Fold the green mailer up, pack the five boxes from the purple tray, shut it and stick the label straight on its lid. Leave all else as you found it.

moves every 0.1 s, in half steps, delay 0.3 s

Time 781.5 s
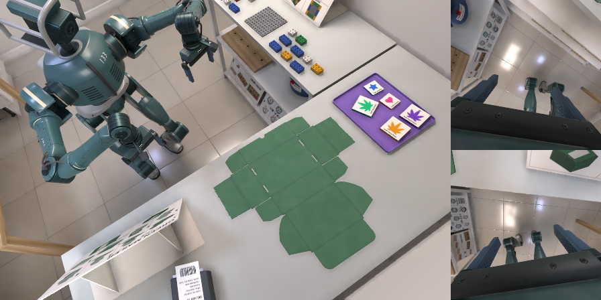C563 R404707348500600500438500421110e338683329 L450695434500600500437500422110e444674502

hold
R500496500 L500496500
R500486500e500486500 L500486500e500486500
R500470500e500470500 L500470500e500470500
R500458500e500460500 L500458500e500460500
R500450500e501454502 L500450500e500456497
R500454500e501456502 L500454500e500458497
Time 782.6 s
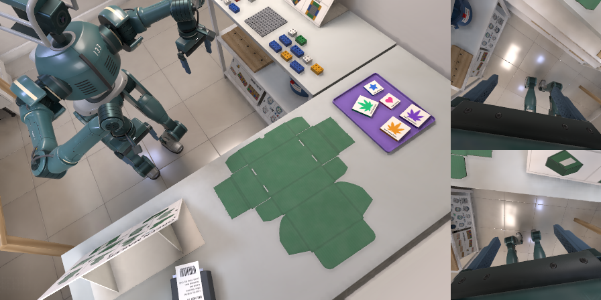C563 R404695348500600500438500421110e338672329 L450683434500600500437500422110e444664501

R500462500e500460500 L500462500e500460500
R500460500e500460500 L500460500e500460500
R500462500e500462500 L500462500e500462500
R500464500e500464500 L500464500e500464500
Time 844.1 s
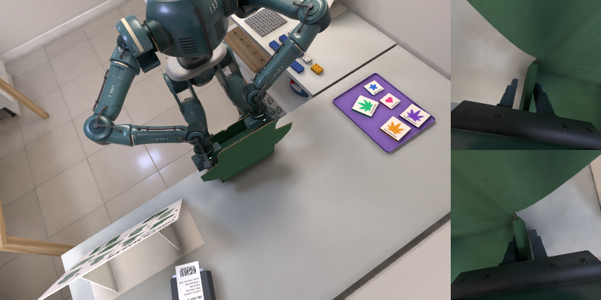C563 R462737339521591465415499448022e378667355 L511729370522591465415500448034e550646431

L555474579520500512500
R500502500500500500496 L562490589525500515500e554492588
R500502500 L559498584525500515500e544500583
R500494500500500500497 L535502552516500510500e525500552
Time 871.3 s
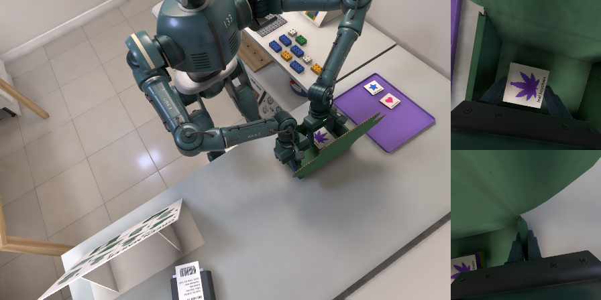C563 R536732340522590463415500447009e451671342 L561734370515596476415500447075e583646443

hold
hold
hold
hold
hold
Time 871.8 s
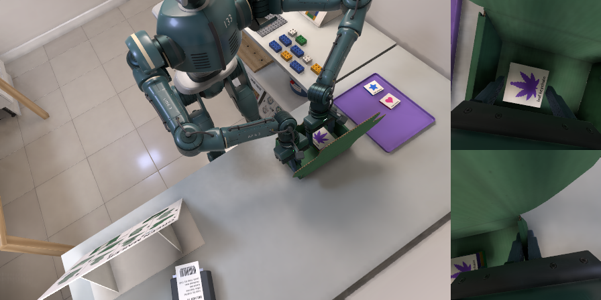C563 R536732340522590463415500447009e451671342 L561734370515596476415500447089e583646443

L502494499
L502456499
L503418500
L515418511501500502500
L530438530504500502500
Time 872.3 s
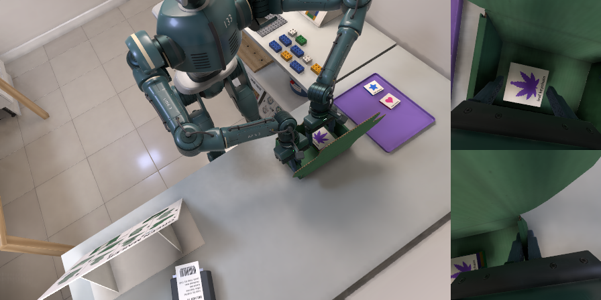C563 R536732340522590463415500447009e451671342 L561732371515596477415500447089e583646443

L549468550507502505500e509484565
L566492568509502505500
L572502575509502505500
L573506577509502505477
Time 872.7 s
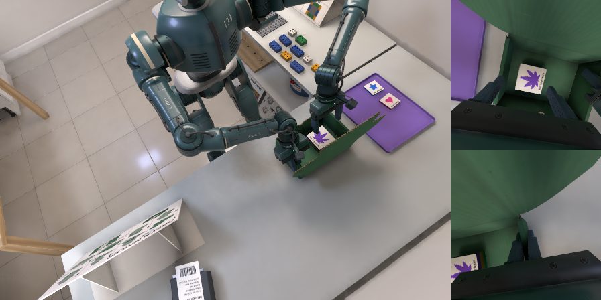C563 R536732340522590463415500447009e451671342 L566715375514596478415500447089e585639452

L573508577509502505500e501532580
L573512577509502505500
L573518577509502505500
L572524575508502504500
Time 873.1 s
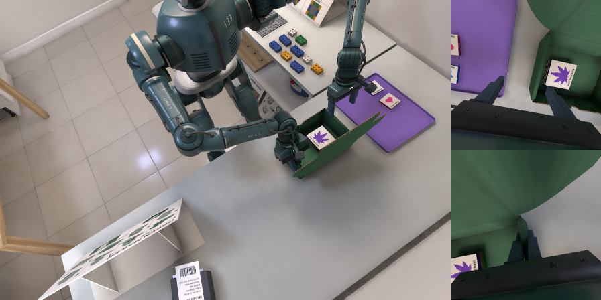C563 R536732340522590463415500447009e451671342 L581715392509598484414500449081e587641471

L571528574510502502500
L571528574511502504500
L571526574509502505500
L572528575509502505500
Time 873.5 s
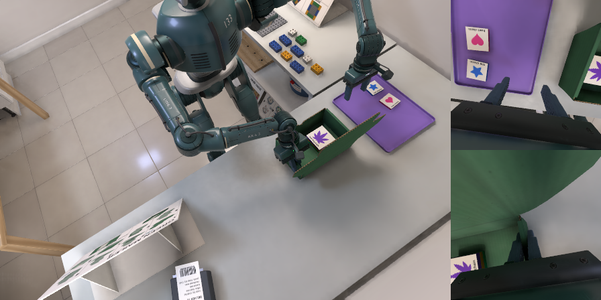C563 R536732340522590463415500447009e451671342 L598719410505599490413500451066e585648487

L572528575508502504500
L566526570508502504500
L541514544507500502500
hold
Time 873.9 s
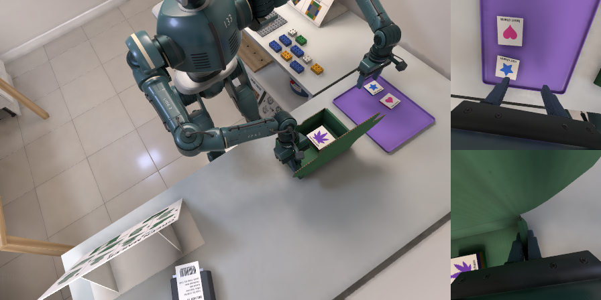C563 R536732340522590463415500447009e451671342 L613725426501600497412499452066e583651494

L503502497
hold
hold
hold
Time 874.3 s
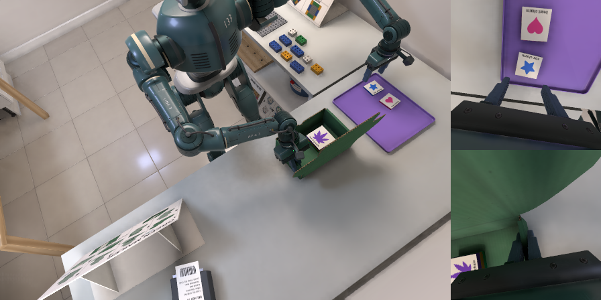C563 R536732340522590463415500447009e451671342 L620727434500600500412500452066e583652496

L510518484
L517536470
L519542469
L514540476
L507538486
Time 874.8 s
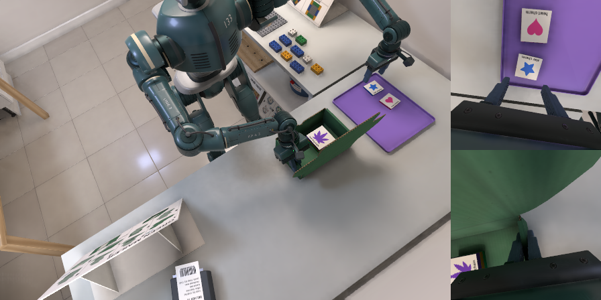C563 R536732340522590463415500447009e451671342 L621729433500600500412500452066e583652494

L505532496
L503520500
L500508497
hold
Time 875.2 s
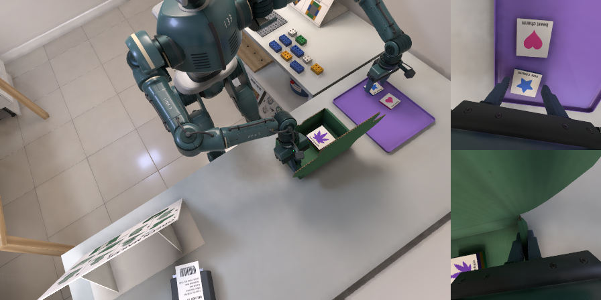C563 R536732340522590463415500447009e451671342 L624738428500600500412500452066e586653485

L502502499500500500481
hold
hold
hold
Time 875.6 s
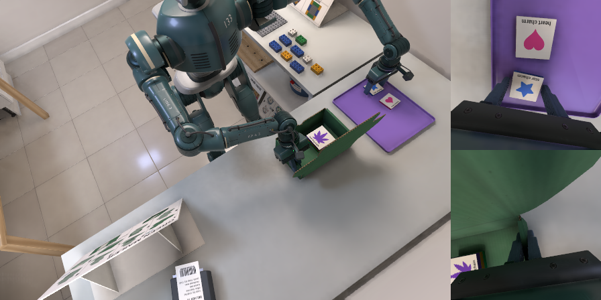C563 R536732340522590463415500447009e451671342 L624740428500600500412500452066e586654485

hold
hold
L502502499500500500490
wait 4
L499468496
